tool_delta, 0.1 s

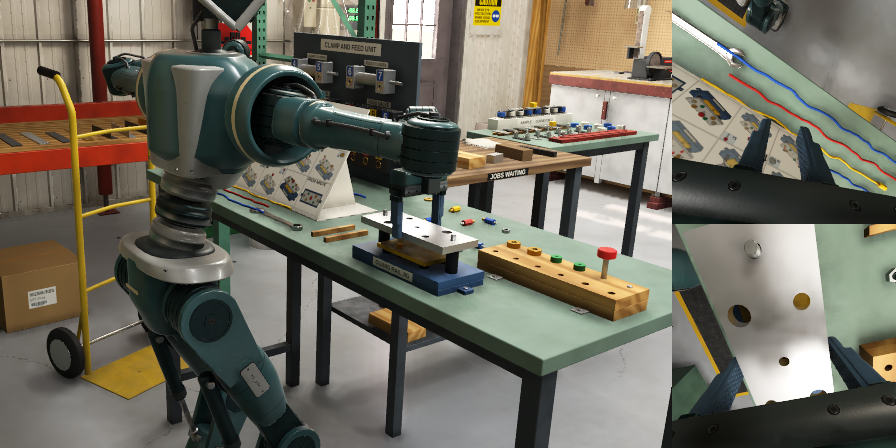R 173 416 1424, 2 100 -1, 81 -1 58, 92. L -249 327 1938, 0 100 0, -83 0 55, 31. Base. Camera 506, 1 28 96, 100 -3 0

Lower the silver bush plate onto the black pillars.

R500500502500500500490 L500500500 B500500500
